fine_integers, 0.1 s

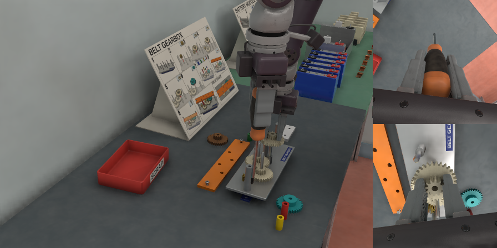R 371 37 972, 1 0 -100, -99 -10 -1, 26. L 322 356 1181, 0 -1 -100, -53 85 0, 30. Base. Camera 127 1055 1541, 38 -79 -47, -90 -45 2
37125,3741,97212,-23274,21004,-77,2568,32238,35579,118125,8630,-30163,67,2984,0,0,0

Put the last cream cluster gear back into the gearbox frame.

37125,3755,96670,-23286,21017,-65,0,32238,35576,118148,8630,-30159,76,2072,8,-10,-2
